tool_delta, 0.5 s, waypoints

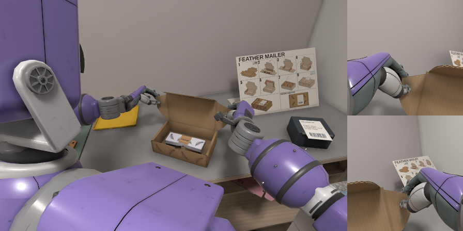R 173 389 553, -27 60 76, 73 -39 57, 0, tips 15 40 124, 24 56 125, 6 55 125, -10 41 57. L -95 389 679, 76 60 27, 2 38 -92, 1, tips 15 -39 124, 23 -55 125, 6 -54 125, -10 -41 58. Base. Camera 558, -4 57 82, 100 7 0

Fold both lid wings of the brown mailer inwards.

R503481495478484534499t502513496i499494498m500493497r500502498 L503519495522484466499t501490496i499504498m500505498r500499499 B500500500
